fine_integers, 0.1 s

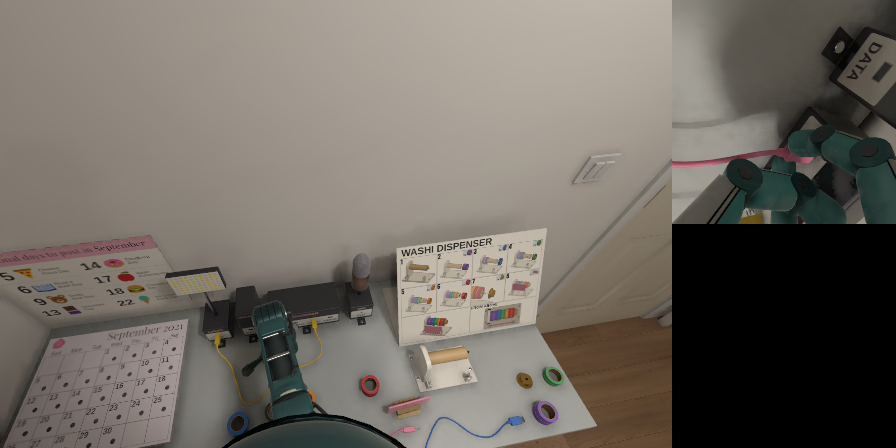R 508 66 40, 53 1 -85, 85 2 53, 20, tips 0 29 107, 11 6 149, -11 6 149. Base. Camera 108 -15 913, 67 -12 -74, -18 -98 0
50788,6629,3972,18869,19224,5537,1979,0,2946,10685,1110,641,14901,-1066,615,14891,0,0,0

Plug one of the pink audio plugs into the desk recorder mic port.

50828,6622,3957,18869,19227,5534,479,0,2945,10604,-544,-332,13838,564,-344,13746,-15,0,2
